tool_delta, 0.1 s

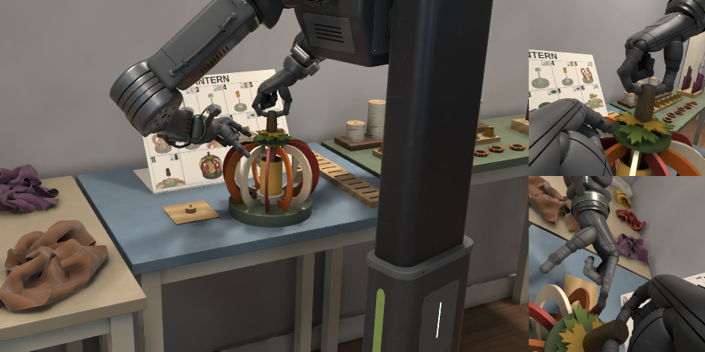R 23 438 1571, 0 100 -1, -100 0 3, 9, tips 15 25 90, 15 54 91, 5 38 53, -9 36 47, -18 35 43. L -34 482 1512, 79 60 12, -1 21 -98, 55, tips 13 7 104, 13 -85 105, 5 -36 62, -8 -33 56, -18 -33 50. Base. Camera 1472, 0 35 94, 100 -1 0

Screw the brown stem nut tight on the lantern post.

R500500504500500505491t505524486i505479487m500500500r500499501l500500500 L500500500500500500501t500500500i500501500m500499500r500500500l500500500
